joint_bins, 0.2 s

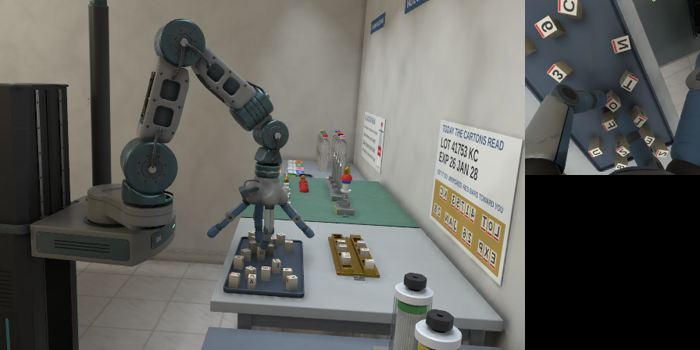R joints 41 -70 6 132 0 44 -83, 425 24 56, -3 -1 -100, -37 93 0, 26, tips 0 -23 158, 124 0 138, 0 23 158, -124 0 138. Torso joints 588. Base. Camera 570 -1082 437, -13 97 -19, 99 14 5

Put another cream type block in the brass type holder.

128 128 132 129 128 123 128 42 128 128 128 128 128 128 128 128 128 128 128 128 128 128 128 128
